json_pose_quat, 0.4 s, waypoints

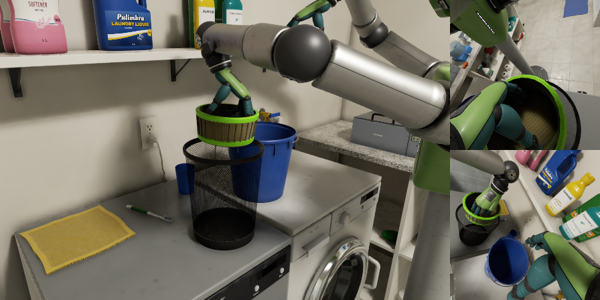R 462 0 519, 0 0 -100, 89 45 0, 96, tips 15 -12 123, 21 106 124, 4 106 125, -13 107 122, -28 104 102. L 546 296 333, 20 23 -95, 85 44 28, 90, tips 14 17 121, 21 -92 125, 3 -85 125, -11 -44 112, -20 -39 94. Camera 102 969 544, 52 -78 -33, -83 -56 0
{"right": {"position": [0.462, 0.000, 0.519], "rotation": [0.000, -0.523, -0.852, 0.000], "gripper": 0.096, "thumb": [0.015, -0.012, 0.123], "index": [0.021, 0.106, 0.124], "middle": [0.004, 0.106, 0.125], "ring": [-0.013, 0.107, 0.122], "little": [-0.028, 0.104, 0.102]}, "left": {"position": [0.546, 0.296, 0.333], "rotation": [0.025, 0.509, 0.847, 0.151], "gripper": 0.090, "thumb": [0.014, 0.017, 0.121], "index": [0.021, -0.092, 0.125], "middle": [0.003, -0.085, 0.125], "ring": [-0.011, -0.044, 0.112], "little": [-0.020, -0.039, 0.094]}}

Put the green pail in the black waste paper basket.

{"left": {"position": [0.546, 0.296, 0.335], "rotation": [0.027, 0.508, 0.847, 0.151], "gripper": 0.096, "thumb": [0.018, 0.036, 0.110], "index": [0.021, -0.091, 0.125], "middle": [0.002, -0.097, 0.123], "ring": [-0.011, -0.043, 0.112]}}
